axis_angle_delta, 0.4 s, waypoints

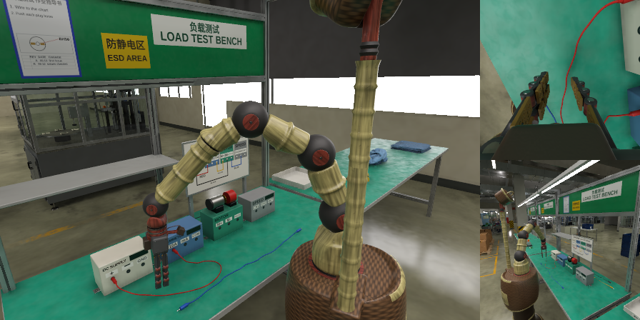R 580 287 111, 4 4 -100, 83 -56 1, 43. Base. Camera -75 889 785, 45 -85 -29, -89 -46 -3

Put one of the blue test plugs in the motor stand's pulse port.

position: -8.8 -2.4 -4.7; rotation: 0.05 -0.03 1.00 16.1
base: 0.0 0.0 0.0
